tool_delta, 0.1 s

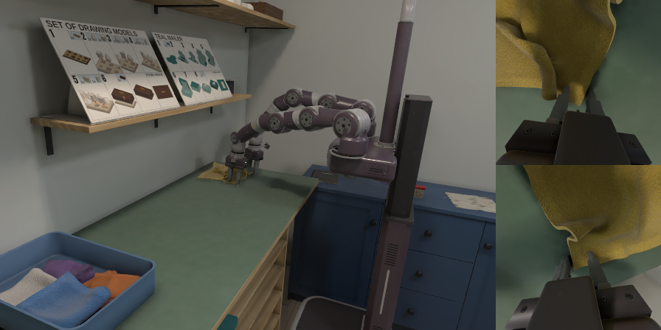R 52 588 1804, -4 100 4, -75 -6 66, 34. L -40 588 1642, -7 100 6, 94 9 -34, 34. Base. Camera 1463, 1 29 96, 100 -5 0

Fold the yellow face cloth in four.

R500500502501501500492 L500501502500500500492 B500500500
